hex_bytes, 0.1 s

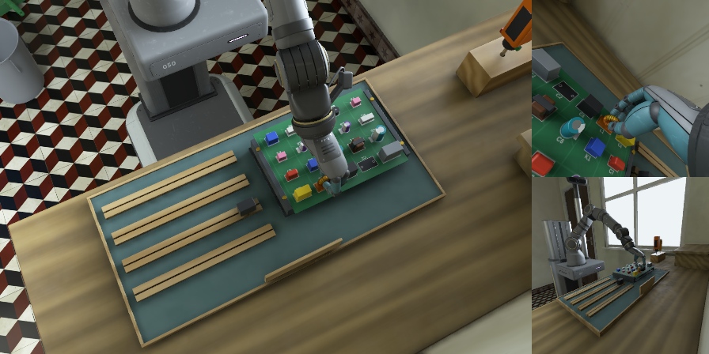R 109 721 297, 0 100 0, 41 0 -91, 8, tips 12 28 104, 21 48 105, 6 49 104. Base. Camera 796, 0 92 38, 100 -1 0

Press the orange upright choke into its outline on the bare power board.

7FD8017F5800800800DCE7FE7E48027FE80F801800800800800800800
